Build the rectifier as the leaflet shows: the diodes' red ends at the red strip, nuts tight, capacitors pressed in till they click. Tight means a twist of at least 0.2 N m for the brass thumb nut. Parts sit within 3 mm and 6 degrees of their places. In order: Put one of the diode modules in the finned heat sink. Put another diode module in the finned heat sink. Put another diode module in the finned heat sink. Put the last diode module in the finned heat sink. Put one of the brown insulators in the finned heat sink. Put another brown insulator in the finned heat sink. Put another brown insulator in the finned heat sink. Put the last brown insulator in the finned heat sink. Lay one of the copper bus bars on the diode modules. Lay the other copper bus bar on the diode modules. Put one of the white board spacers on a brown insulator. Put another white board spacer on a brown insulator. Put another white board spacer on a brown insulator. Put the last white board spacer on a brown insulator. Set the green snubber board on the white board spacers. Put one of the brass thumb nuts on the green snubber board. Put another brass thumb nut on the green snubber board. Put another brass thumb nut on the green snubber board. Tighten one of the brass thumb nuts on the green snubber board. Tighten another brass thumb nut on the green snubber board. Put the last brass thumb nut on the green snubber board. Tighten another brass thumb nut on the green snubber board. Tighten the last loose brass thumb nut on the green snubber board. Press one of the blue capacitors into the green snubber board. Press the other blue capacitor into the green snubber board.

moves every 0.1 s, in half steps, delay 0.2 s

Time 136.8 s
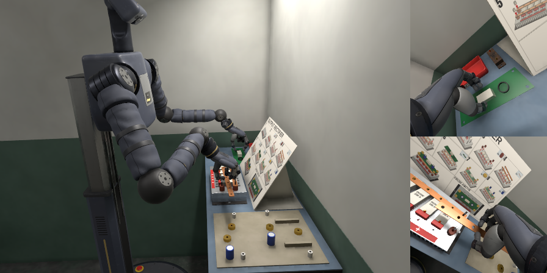C519 R516626493500600500600500506006t518532607i518560608m506545564r490542558l478541552e462587412 L543643618500600500400500499036t515479625i524427625m506427625r490460566l478461560e439589620

R487486618500504500500e531522619
R487494604e519514605
R488506586500502500500e508510584
R492514554e502506550
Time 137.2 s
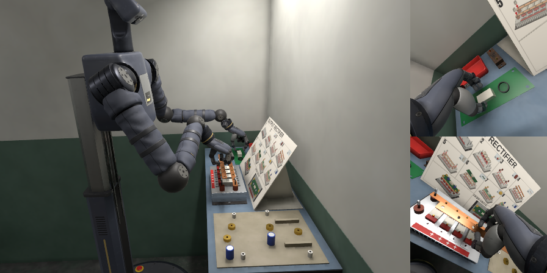C519 R513623519500600500600500503006t518532607i518560608m506545564r490542558l478541552e471594438 L543643618500600500400500499036t515479625i524427625m506427625r490460566l478461560e439589620

R497516524
R498514508
R500508502
R500502500
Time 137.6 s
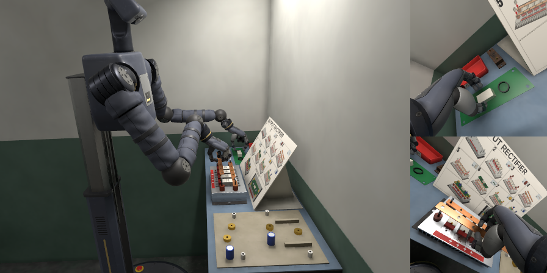C519 R511626530500600500600500502006t518532607i518560608m506545564r490542558l478541552e472596451 L543643618500600500400500499036t515479625i524427625m506427625r490460566l478461560e439589620

hold
hold
hold
R500506500500502500500
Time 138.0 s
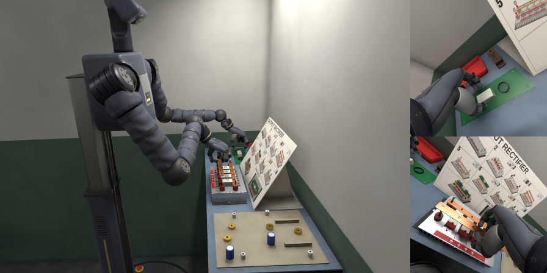C519 R511626530500600500600500502006t518532607i518560608m506545564r490542558l478541552e471596451 L543643618500600500400500499036t515479625i524427625m506427625r490460566l478461560e439589620

R500512500
R500510500
R500506498
R500504498
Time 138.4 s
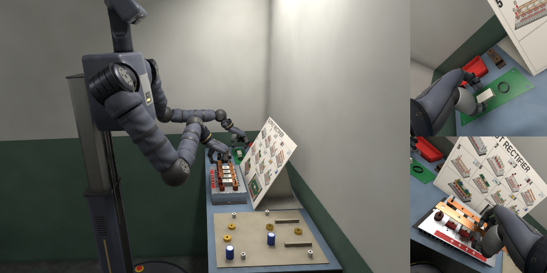C519 R511628530500600500600500502006t518532607i518560608m506545564r490542558l478541552e471596451 L543643618500600500400500499036t515479625i524427625m506427625r490460566l478461560e439589620

hold
hold
hold
R500504500
R498510500
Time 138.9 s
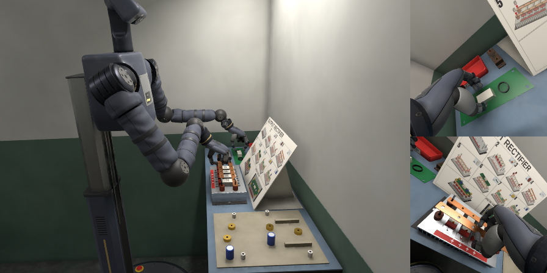C519 R511629530500600500600500502006t518532607i518560608m506545564r490542558l478541552e470597451 L543643618500600500400500499036t515479625i524427625m506427625r490460566l478461560e439589620

R498512500
R500508500
R500504500
hold
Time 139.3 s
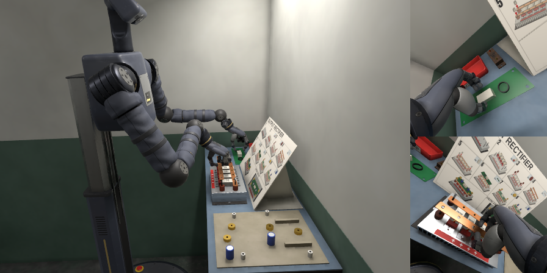C519 R511631530500600500600500502006t518532607i518560608m506545564r490542558l478541552e470597451 L543643618500600500400500499036t515479625i524427625m506427625r490460566l478461560e439589620

hold
hold
R500514500
R500528500
R498530498
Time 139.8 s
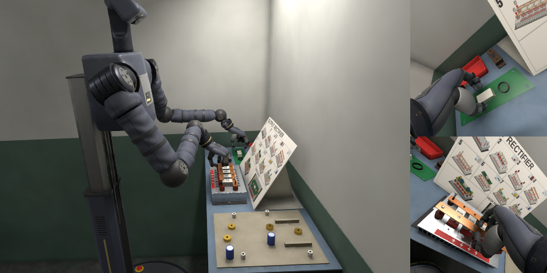C519 R511631530500600500600500502006t518532607i518560608m506545564r490542558l478541552e469597451 L543643618500600500400500499036t515479625i524427625m506427625r490460566l478461560e439589620

R498524498
R500514500
hold
hold
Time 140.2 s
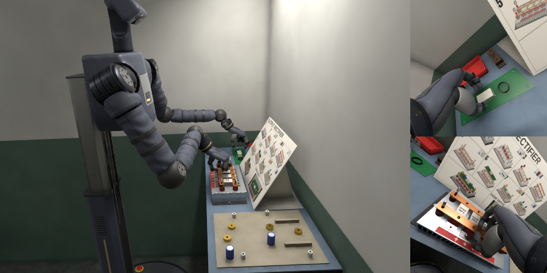C519 R511638530500600500600500502006t518532607i518560608m506545564r490542558l478541552e467598450 L543643618500600500400500499036t515479625i524427625m506427625r490460566l478461560e439589620

hold
Rt499501499i500497499
R500498500t501500500i500499500
Rt500498500i500502500
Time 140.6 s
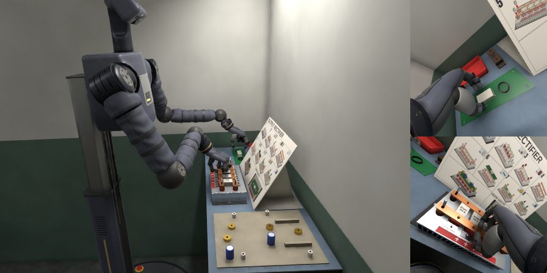C519 R511638530500600500600500502006t518532607i518560608m506545564r490542558l478541552e467598450 L543643618500600500400500499036t515479625i524427625m506427625r490460566l478461560e439589620

Rt500497501i500503500
Rt499493501i499508500m500499503r500500502l500500502
R500496500t499495500m500499506l500499504
R500488500t499498499m500499507r501497504l500499503
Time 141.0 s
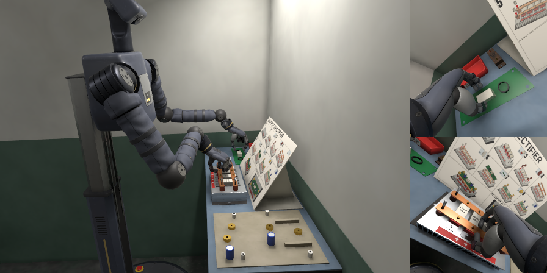C519 R511638530500600500600500502009t518529607i518563608m506545565r490542558l478541552e467598451 L543643618500600500400500499036t515479625i524427625m506427625r490460566l478461560e439589620

R500476498t500500499m500500506r501497504e512494501
R500460498l500500502e516492501
R500450500r500500502e514492505
R498458500m500500501r499502503l501499504e512492507
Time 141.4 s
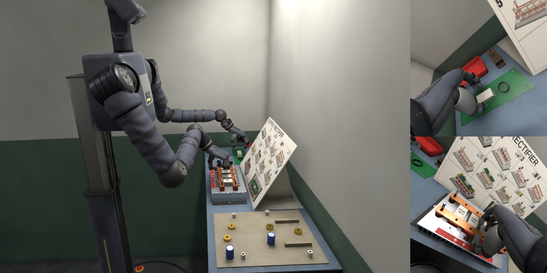C519 R511633530500600500600500502015t517526607i517568608m506543573r491539563l478540556e469597451 L543643618500600500400500499036t515479625i524427625m506427625r490460566l478461560e439589620

R500472500
R500486500r500501501l500500501
Rr500500501l500500501
hold
